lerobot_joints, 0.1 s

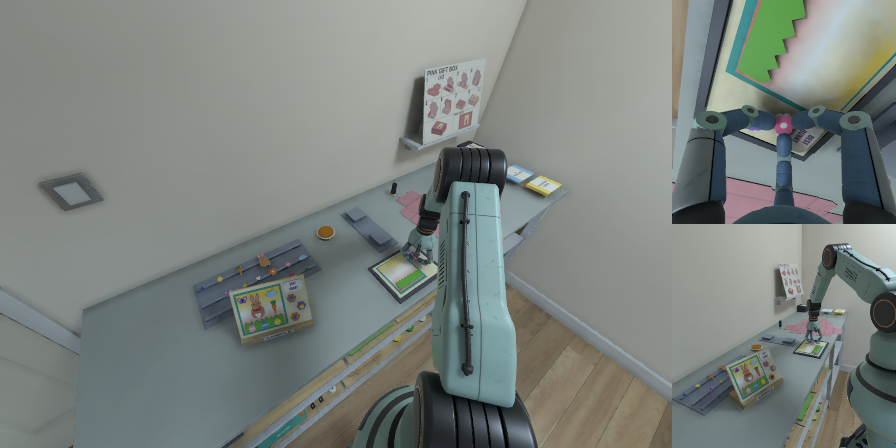R joints 48 55 85 5 37 -52, 371 -428 23, -1 0 -100, 100 -1 -1, 19, tips 0 -18 132, 15 9 133, -14 9 133. Torso joints 312. Base. Camera 38 164 769, 61 -41 -68, -56 -83 0
{"j1.pos": 47.6, "j2.pos": 54.5, "j3.pos": 85.1, "j4.pos": 5.5, "j5.pos": 37.4, "j6.pos": -51.5, "grip.pos": 13, "thumb_x.pos": 0.0, "thumb_y.pos": -18.5, "thumb_z.pos": 132.0, "index_x.pos": 15.3, "index_y.pos": 8.7, "index_z.pos": 132.8, "middle_x.pos": -14.3, "middle_y.pos": 8.5, "middle_z.pos": 132.5, "t1.pos": 311.5, "forward.pos": 0.0, "left.pos": 0.0, "turn_left.pos": 0.0}

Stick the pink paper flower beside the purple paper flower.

{"j1.pos": 47.6, "j2.pos": 55.7, "j3.pos": 84.6, "j4.pos": 5.6, "j5.pos": 36.6, "j6.pos": -51.5, "grip.pos": 3, "thumb_x.pos": 0.0, "thumb_y.pos": -15.8, "thumb_z.pos": 131.0, "index_x.pos": 11.2, "index_y.pos": 6.0, "index_z.pos": 130.0, "middle_x.pos": -9.3, "middle_y.pos": 6.5, "middle_z.pos": 129.2, "t1.pos": 311.5, "forward.pos": 0.0, "left.pos": -0.1, "turn_left.pos": 0.0}
